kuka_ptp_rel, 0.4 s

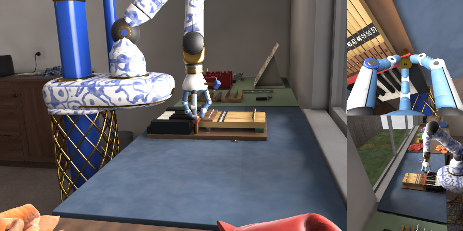R joints -17 42 -43 137 72 29 58, 344 -115 848, 0 0 -100, -82 -57 0, 22, tips 0 -19 145, 17 10 146, -15 9 145. Torso joints 585. Base. Camera 565 -1319 1137, -24 94 -23, 97 23 -5

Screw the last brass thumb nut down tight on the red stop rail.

PTP_REL {A1 -4.52, A2 3.47, A3 -5.31, A4 0.03, A5 4.07, A6 4.69, A7 47.06}
GRIP(6.8)
SET_thumb({thumb_x 0.0, thumb_y -5.4, thumb_z 2.4})
SET_index({index_x 6.6, index_y 3.0, index_z 3.6})
SET_middle({middle_x -6.7, middle_y 4.6, middle_z 3.9})
